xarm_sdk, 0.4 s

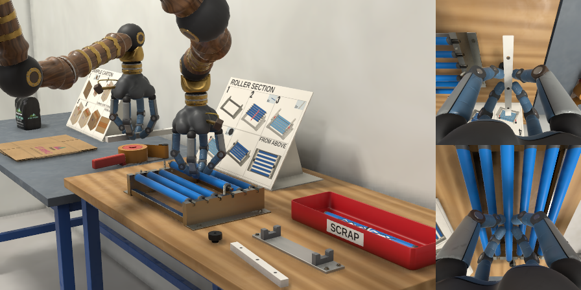R 611 158 84, 0 0 -100, -70 71 0, 24, tips 0 -22 177, 21 1 177, 2 21 177, -21 -1 176. L 572 460 141, 0 0 -100, -71 70 0, 26, tips 0 22 177, 23 0 177, 0 -23 177, -22 0 177. Base. Camera -309 -1430 582, 51 83 -23, 85 -53 -2
right.set_servo_cartesian([611.0, 158.1, 84.5, -179.9, -0.1, -135.3])
right.set_gripper_position(102)
right.move_thumb(0.0, -21.7, 176.7)
right.move_index(21.1, 1.3, 176.7)
right.move_middle(1.7, 21.4, 176.6)
right.move_ring(-20.7, -1.3, 176.4)
left.set_servo_cartesian([572.0, 460.5, 140.6, 179.9, -0.2, -134.5])
left.set_gripper_position(112)
left.move_thumb(0.0, 22.3, 177.3)
left.move_index(22.8, -0.5, 177.1)
left.move_middle(0.3, -23.1, 177.3)
left.move_ring(-22.3, 0.1, 177.3)
base.move(0.0, 0.0, 0.0)

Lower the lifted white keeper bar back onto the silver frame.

right.set_servo_cartesian([611.3, 158.3, 69.6, -179.8, 0.0, -135.4])
right.set_gripper_position(39)
right.move_thumb(1.0, -13.8, 172.1)
right.move_index(12.0, -8.3, 170.7)
right.move_middle(-8.2, 12.3, 171.5)
right.move_ring(-11.7, 7.1, 171.4)
left.set_servo_cartesian([571.9, 460.6, 140.8, 179.9, -0.2, -134.5])
left.set_gripper_position(47)
left.move_thumb(1.0, 14.4, 173.4)
left.move_index(14.8, 6.6, 173.0)
left.move_middle(-6.2, -14.9, 173.0)
left.move_ring(-13.5, -6.9, 172.5)
base.move(0.2, -0.2, 0.0)
